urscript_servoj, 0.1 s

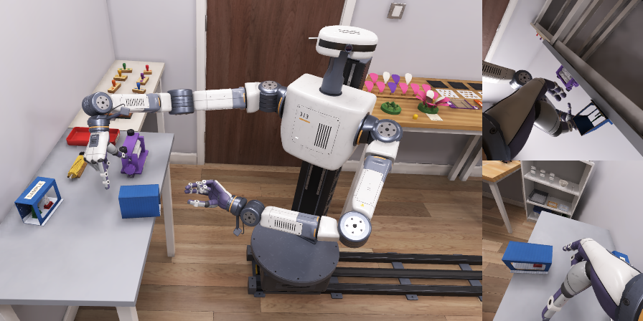R joints 81 51 -53 46 95 -85 -22, 655 -448 125, -17 28 -95, 93 36 -6, 89, tips 17 -31 114, 21 106 124, 5 40 64, -10 37 58, -21 37 54. L joints 59 10 -90 86 -135 -12 94, 517 -253 36, 71 -68 18, 68 73 10, 52, tips 15 -14 124, 23 -81 125, 6 -80 125, -10 -40 66, -21 -39 60. Torso joints 546. Base. Camera 1175 314 860, -69 -40 -61, -55 84 7
servoj([1.4180, 0.8903, -0.9188, 0.8071, 1.6561, -1.4827, -0.3766]) # right
rq_move(17) # right
set_thumb([0.017, -0.031, 0.114]) # right
set_index([0.021, 0.106, 0.124]) # right
set_middle([0.005, 0.040, 0.064]) # right
set_ring([-0.010, 0.037, 0.058]) # right
set_little([-0.021, 0.037, 0.054]) # right
servoj([1.0365, 0.1672, -1.5646, 1.4924, -2.3539, -0.2117, 1.6423]) # left
rq_move(117) # left
set_thumb([0.015, -0.014, 0.124]) # left
set_index([0.023, -0.081, 0.125]) # left
set_middle([0.006, -0.080, 0.125]) # left
set_ring([-0.010, -0.040, 0.066]) # left
set_little([-0.021, -0.039, 0.060]) # left
set_torso([0.546])
set_base([0.000, 0.000, 0.0000])

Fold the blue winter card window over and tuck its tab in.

halt
